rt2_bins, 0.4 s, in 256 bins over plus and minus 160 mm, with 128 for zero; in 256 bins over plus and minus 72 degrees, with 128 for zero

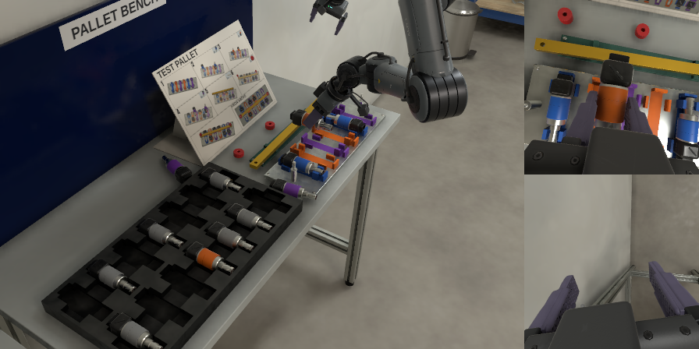R 229 -515 149, 25 -35 -90, -93 19 -33, 94. L 197 103 128, 48 -19 -86, -37 -93 0, 38. Base. Camera 87 1380 948, 15 -77 -63, -98 -20 0

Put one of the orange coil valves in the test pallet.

0 128 128 128 128 128 128 0 88 68 109 128 128 128 255 128 128 128
